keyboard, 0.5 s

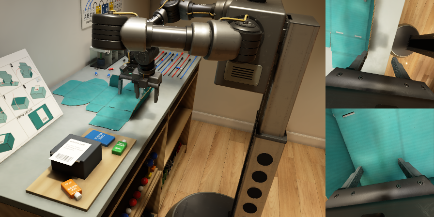R -105 647 1320, -6 98 -20, -95 0 30, 100. L -21 551 1106, 5 98 21, 95 2 -30, 70. Base. Camera 663, 4 47 88, 100 -8 0

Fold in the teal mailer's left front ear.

L> a14 f53 s4 k2 q1
